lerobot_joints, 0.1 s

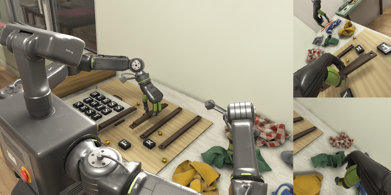R joints 93 78 -75 108 -103 75 -148, 482 -385 157, 0 0 -100, 100 -2 0, 29, tips 15 16 124, 15 77 126, 6 43 74, -10 40 66, -22 39 59. L joints 92 27 -89 81 115 -63 -42, 509 15 83, 1 1 -100, 1 100 1, 17, tips 15 -31 124, 23 -63 125, 6 -63 125, -10 -41 57, -22 -41 52. Torso joints 301. Base. Camera -211 -552 724, 66 54 -52, 66 -75 5
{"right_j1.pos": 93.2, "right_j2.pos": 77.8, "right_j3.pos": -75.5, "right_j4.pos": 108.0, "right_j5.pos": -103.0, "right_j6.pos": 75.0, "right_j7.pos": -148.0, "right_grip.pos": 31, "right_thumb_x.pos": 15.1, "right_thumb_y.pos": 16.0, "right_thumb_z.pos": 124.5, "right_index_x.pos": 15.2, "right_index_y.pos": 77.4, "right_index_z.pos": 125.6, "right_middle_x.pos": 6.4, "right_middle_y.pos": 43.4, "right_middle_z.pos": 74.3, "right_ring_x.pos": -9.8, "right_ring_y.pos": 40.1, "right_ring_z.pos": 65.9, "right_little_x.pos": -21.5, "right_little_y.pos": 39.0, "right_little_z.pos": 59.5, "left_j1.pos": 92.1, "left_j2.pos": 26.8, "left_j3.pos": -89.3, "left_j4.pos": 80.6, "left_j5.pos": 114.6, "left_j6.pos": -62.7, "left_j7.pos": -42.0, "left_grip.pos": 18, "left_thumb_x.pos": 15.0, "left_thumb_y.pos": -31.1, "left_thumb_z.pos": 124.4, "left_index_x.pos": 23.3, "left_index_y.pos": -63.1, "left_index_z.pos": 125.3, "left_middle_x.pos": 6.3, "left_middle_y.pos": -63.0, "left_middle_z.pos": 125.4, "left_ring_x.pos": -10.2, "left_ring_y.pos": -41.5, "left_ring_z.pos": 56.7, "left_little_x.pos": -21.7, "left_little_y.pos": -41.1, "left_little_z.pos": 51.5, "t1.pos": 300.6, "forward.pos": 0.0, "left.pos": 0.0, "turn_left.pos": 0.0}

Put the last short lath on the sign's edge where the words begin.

{"right_j1.pos": 93.8, "right_j2.pos": 77.9, "right_j3.pos": -76.4, "right_j4.pos": 108.1, "right_j5.pos": -103.0, "right_j6.pos": 74.6, "right_j7.pos": -147.9, "right_grip.pos": 31, "right_thumb_x.pos": 15.2, "right_thumb_y.pos": 16.0, "right_thumb_z.pos": 124.4, "right_index_x.pos": 15.3, "right_index_y.pos": 76.8, "right_index_z.pos": 125.4, "right_middle_x.pos": 6.4, "right_middle_y.pos": 43.4, "right_middle_z.pos": 74.4, "right_ring_x.pos": -9.9, "right_ring_y.pos": 40.0, "right_ring_z.pos": 66.0, "right_little_x.pos": -21.3, "right_little_y.pos": 39.0, "right_little_z.pos": 59.5, "left_j1.pos": 92.4, "left_j2.pos": 35.3, "left_j3.pos": -90.0, "left_j4.pos": 85.7, "left_j5.pos": 116.7, "left_j6.pos": -64.0, "left_j7.pos": -45.5, "left_grip.pos": 3, "left_thumb_x.pos": 16.1, "left_thumb_y.pos": -42.5, "left_thumb_z.pos": 121.1, "left_index_x.pos": 22.5, "left_index_y.pos": -56.8, "left_index_z.pos": 123.4, "left_middle_x.pos": 6.0, "left_middle_y.pos": -57.3, "left_middle_z.pos": 123.4, "left_ring_x.pos": -10.2, "left_ring_y.pos": -43.5, "left_ring_z.pos": 55.7, "left_little_x.pos": -21.7, "left_little_y.pos": -42.1, "left_little_z.pos": 50.5, "t1.pos": 301.9, "forward.pos": -0.1, "left.pos": -0.1, "turn_left.pos": 0.0}
